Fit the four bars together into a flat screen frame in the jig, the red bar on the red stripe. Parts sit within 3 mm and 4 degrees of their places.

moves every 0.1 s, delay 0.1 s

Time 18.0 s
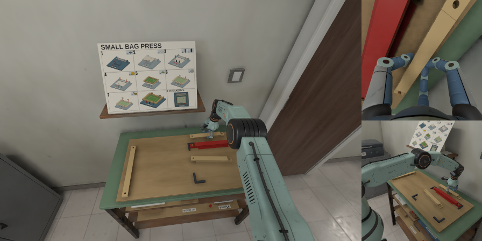C541 R545677416484598507485490598020t500474647i507512641m493512641e553583330

R506480494499506500500
R511477490498511501500
R516480486497515502500
R519486484497517503500
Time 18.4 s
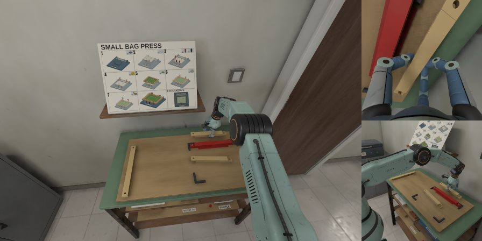C541 R548670414484598508494491599020t500474647i507512641m493512641e555576328

R518493484497518503500
R519496484497519502500
R519496483497518502500
R519496483497518502500
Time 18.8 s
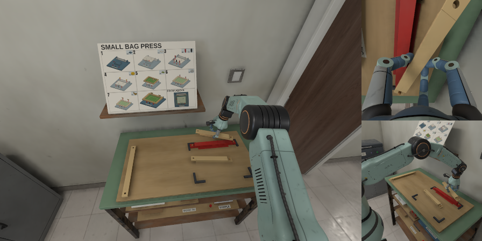C541 R556666407482598508521496598020t500474647i507512641m493512641e559565324

R519497483497518502500
R518498483497518501500
R519498483497519501500
R518499483497519501500
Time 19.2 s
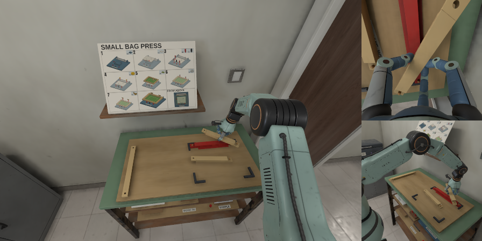C541 R564665400482598509547500588020t500474647i507512641m493512641e563558321

R519500483497518501500
R518501482497518501500
R518501483497518501500
R518501483497518500500
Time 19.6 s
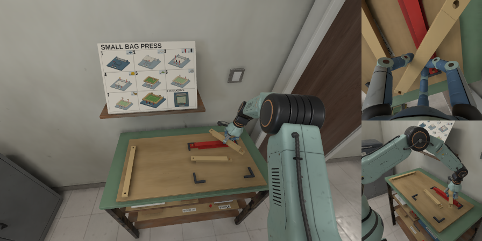C541 R572665392483598510570505571020t500474647i507512641m493512641e566552317

R518502483497518500500
R518503482497519500500
R518503483498519500500
R518504483498518499500
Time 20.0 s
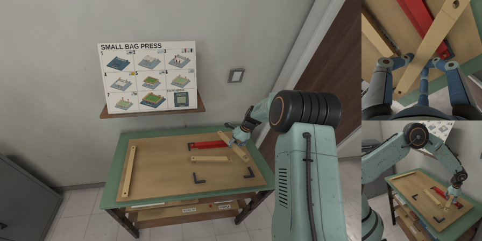C541 R580666385486598510587508549020t500474647i507512641m493512641e569549314

R517505482497518499500
R517505483497518499500
R515504484498516500500
R512504488498512500500
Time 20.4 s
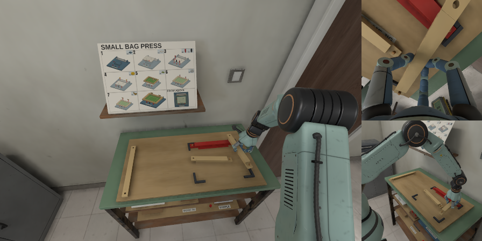C541 R588668377489599510597508523020t500474647i507512641m493512641e572546311

R507504493499508499500
R503507497499504499500
R501508499
R500508500
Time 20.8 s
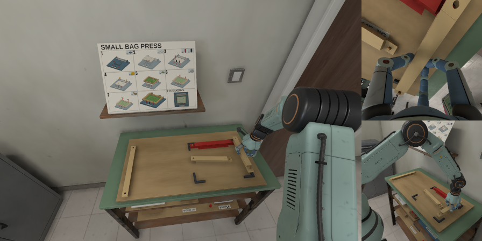C541 R592670374491599510599508509020t500474647i507512641m493512641e574546311

R500506500
hold
R500501500
hold
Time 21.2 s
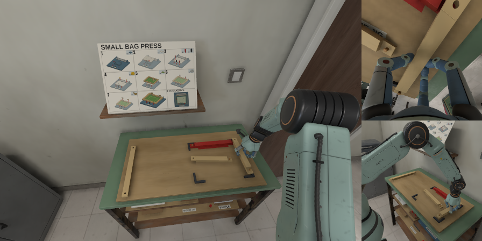C541 R592673374491599509599508510020t500474647i507512641m493512641e574547312

hold
R499503500
R499506500499499500500
R498505500498498500500
R497502500499498500500
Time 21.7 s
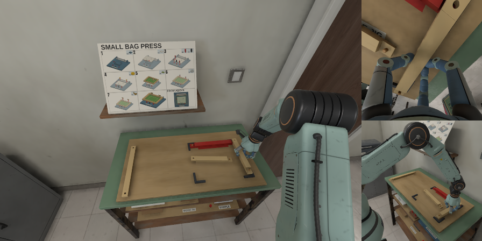C541 R592674374491599508599508510020t500474647i507512641m493512641e574548313

R498501502
R499501505
R500503504501500500500
R500505502
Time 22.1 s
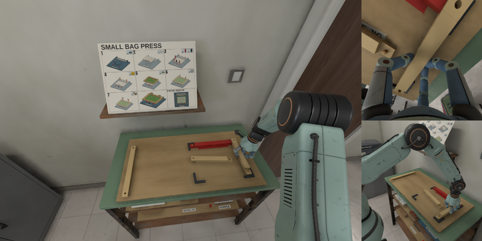C541 R591675375491599507599508512020t500474647i506512641m493512641e574550314

R500505501502500500500
R501506500504501500500
R502505500
R502503500502500500500
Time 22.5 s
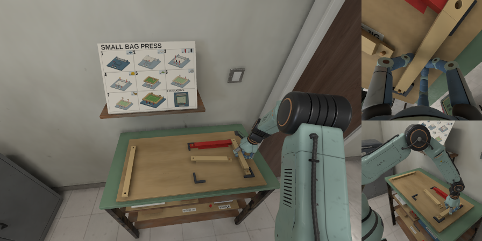C541 R591677375491599511599508512019t500474647i506512641m493512641e574550314

R502501500501499501500
hold
hold
hold
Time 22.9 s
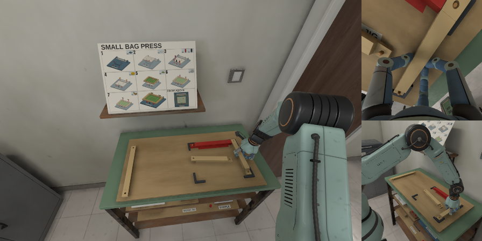C541 R591677375490599513599508513019t500473647i506512641m494511641e575550314

R502500500500500499500t500512495i495493496m505493496
Rt500499500i499500500m501500500
R502499501500500498500t500498500i502501500m498501500
R502497501501500497500t500497500i503503501m496503501
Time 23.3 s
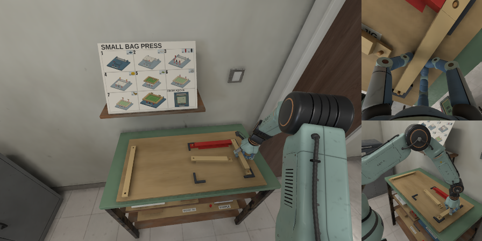C541 R592677375491599512599507513021t500471647i507511641m494511641e575550313

R500497500501500497500t500493499i513506502m487506502
R498497500500500497500t500493499i516505504m484505504
R497497500i516503504m484503504
R498496499500500499500t500501500i511501503m489501503
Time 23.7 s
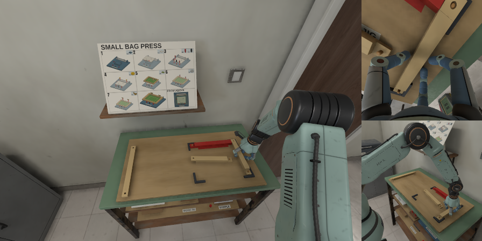C541 R592676375495599513599503513042t500463646i519516644m481516644e573549313

R499489499t500503500i507501501m493501501
R499481500500499499500i504500501m496501501
R495479500501495499500t500502500
R490483498501491498500
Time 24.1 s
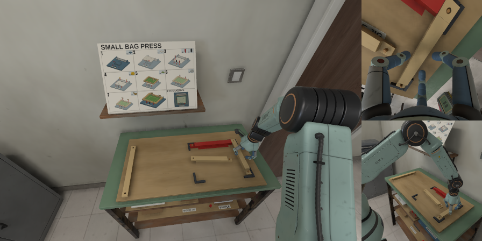C541 R591670375497599513599501514051t500465646i528517646m472517646e572545311

R485488498502487497500i501500500m499500500
R481493498503484496500
R481496498504483496500
R481497498504483496500
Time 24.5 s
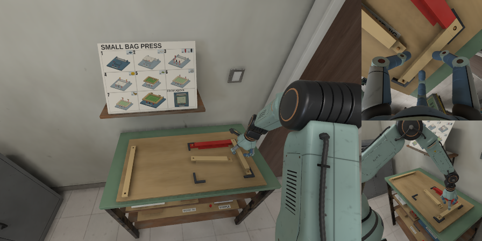C541 R584666374498599517594496534052t500466646i529517646m471517647e568540307

R481497497504483495500
R480497497504483495500
R480497497503483496500
R480498498502483496500
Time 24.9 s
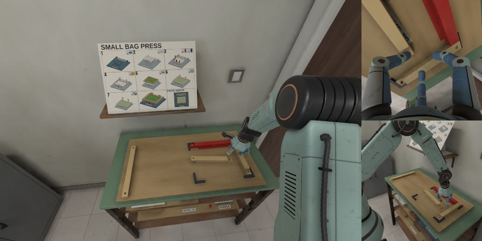C541 R576664373500597523582487556052t500466646i529517646m471517647e563536305

R481499498502482496500
R480500497501482496500
R480500498499483497500
R480501498497483498500
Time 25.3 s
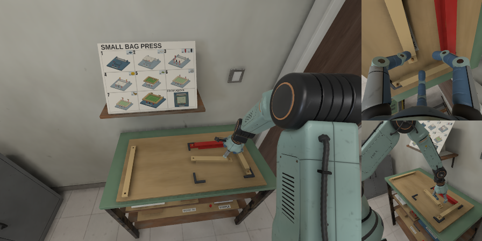C541 R567664372500597525563481576052t500466646i529517646m471517647e559534303

R481502499496482499500
R481502499495482500500
R482502499495483501500
R482503499494483501500
